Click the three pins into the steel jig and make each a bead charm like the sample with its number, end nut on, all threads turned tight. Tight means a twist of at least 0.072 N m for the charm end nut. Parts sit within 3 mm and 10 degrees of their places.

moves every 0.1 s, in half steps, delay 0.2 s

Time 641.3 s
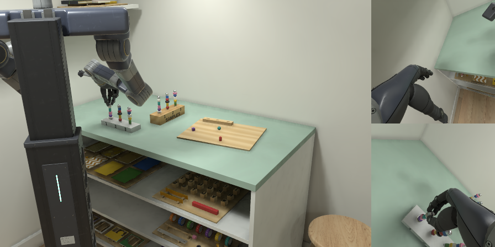C521 R397640697500600500541500591006t515536624i524556625m506557625r491541557l479540552e448607625 L319608662500600500518500402096t515512623i521394624m504394625r487393622l472396602e360609595

R498498498500554500500t503521492m500489495
R498498498500554500500t505521492r500501499l500501499
R500498498500554500500t506518493i498493497m499490495
R500498498500542500500t507515495i499495498m499490495r500501499
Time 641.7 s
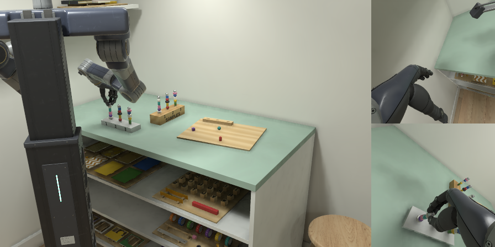C521 R397640697500600500571500571005t512536624i523554625m507558625r490542557l478541551e440604629 L319608662500600500518500402096t515512623i521394624m504394625r487393622l472396602e360609595

Ri499496499
R499498496500504500500m499488495
hold
Rt501517493i499496498m499487494
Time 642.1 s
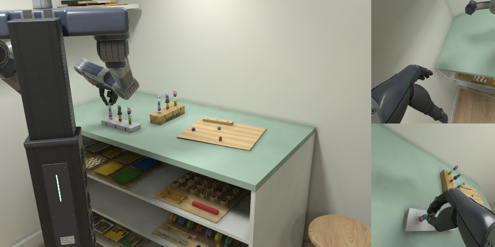C521 R397640697500600500586500552004t516537624i523552624m507560625r490543556l478542551e433601632 L319608662500600500518500402096t515512623i521394624m504394625r487393622l472396602e360609595

Rt501513496i499497499m500490496
Rt498502499i500501500m500497499
Rt498497501i501503501m500501500
Rt497495501i501504501m500503500
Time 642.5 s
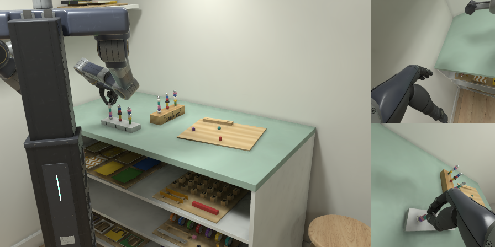C521 R397640697500600500586500551001t519539623i522551624m506559625r490543556l478542551e433601632 L319608662500600500518500402096t515512623i521394624m504394625r487393622l472396602e360609595

Rt497495500i500505500m500504499
Rt498495500i500504500m500504500
Rt500497500i500503500
Rt500499500i500503500m500500501
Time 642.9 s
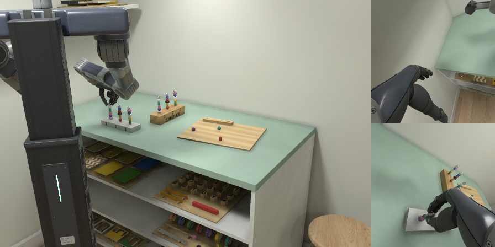C521 R397640697500600500586500551010t517534624i523555624m506563625r490543556l478542551e433601632 L319608662500600500518500402096t515512623i521394624m504394625r487393622l472396602e360609595

Rt499499500i500505501m500499500r500499502l500499501
Rr500498506l501498505
Ri501503501r500499505l500498504
Ri501502500r500499503l501498506
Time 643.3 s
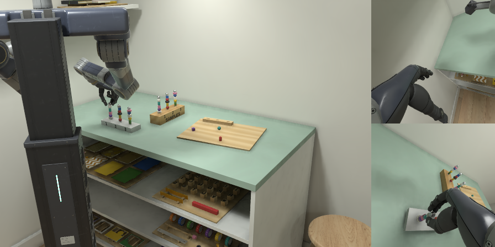C521 R397640697500600500586500551015t516532624i523560625m506564626r490542557l478541551e433601632 L319608662500600500518500402096t515512623i521394624m504394625r487393622l472396602e360609595

Rt499499501r500498503
Ri500501500r500498503l501500504
R503498495r500499503l500500502
Rt500505500i500495500m500495500r500501503
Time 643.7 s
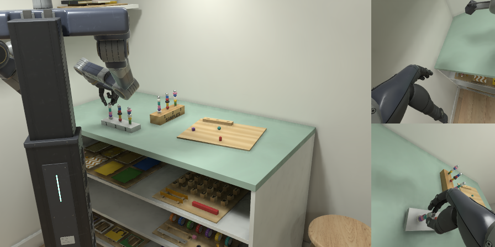C521 R397640697500600500586500551018t515531624i524563625m506564626r490540563l479539558e433601632 L319608662500600500518500402096t515512623i521394624m504394625r487393622l472396602e360609595

R503498495t500507500
Ri500495500m500494500
Rt500501500i500495500
Rt500500499i500495500m500499499
